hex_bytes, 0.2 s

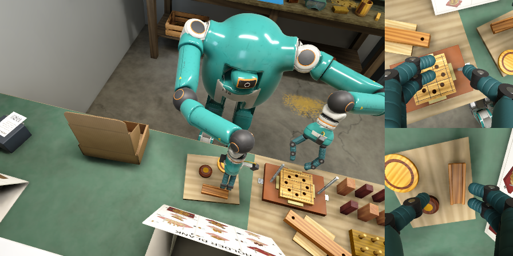R 187 833 408, -1 100 0, -21 0 -98, 51, tips 0 -35 145, 12 34 146, -12 34 147. L 432 739 431, -28 86 -42, -83 0 56, 36, tips 0 27 145, 12 -26 146, -12 -26 146. Base. Camera 962, 6 80 60, 100 -7 0

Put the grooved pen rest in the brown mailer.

80080080080080080095E800800800800800800800800800800800800800800800B72800800800800800800800800800810814801
